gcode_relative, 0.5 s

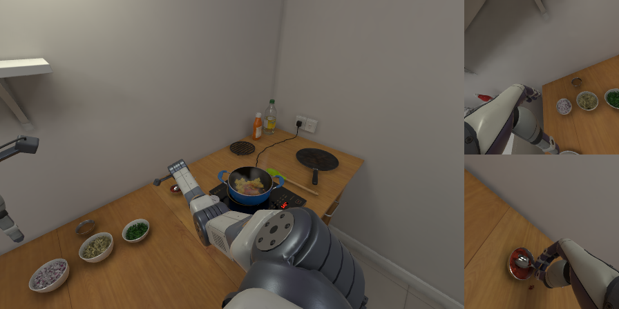R 652 -617 842, -4 -25 -97, 84 -54 10, 2, tips 15 39 125, 24 55 125, 6 55 126, -11 43 57, -22 41 52. L 619 -83 1167, 0 0 -100, -100 0 0, 96, tips 15 12 123, 21 -106 124, 4 -106 125, -13 -107 122, -28 -104 102. Base. Head -63 33. Camera 91 -79 1498, 38 -75 -55, -89 -46 0

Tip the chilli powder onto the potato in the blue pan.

T1 G91 G1 X-1.7 Y-2.3 Z5.6 A8.4 B-5.3 C-0.4 S0.0
